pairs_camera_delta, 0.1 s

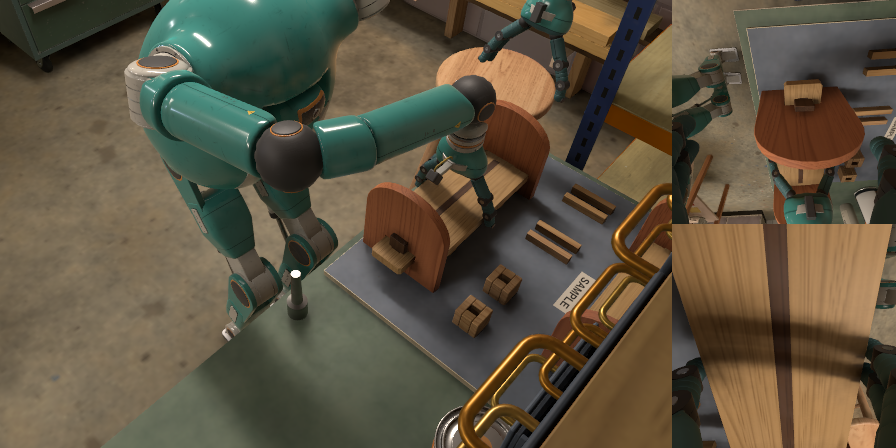R 213 -46 1148, 5 59 80, -73 -53 43, 126, tips 0 -74 146, 12 72 146, -12 71 146. L 335 -268 1159, -23 79 57, 65 56 -51, 126, tips 0 82 141, 12 -81 143, -12 -81 143. Base. Camera 1767, 2 -65 -76

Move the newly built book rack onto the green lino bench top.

R: position x=+0 y=+0 z=+0 thumb thumb_x=+0 thumb_y=+3 thumb_z=+0 index index_x=+0 index_y=+0 index_z=+0 middle middle_x=+0 middle_y=+1 middle_z=-1 | L: position x=+0 y=+0 z=+0 thumb thumb_x=+0 thumb_y=+0 thumb_z=+1 index index_x=+0 index_y=+0 index_z=+0 middle middle_x=+0 middle_y=+0 middle_z=+0 | base forward=+0 left=+0 turn_left=+0.0
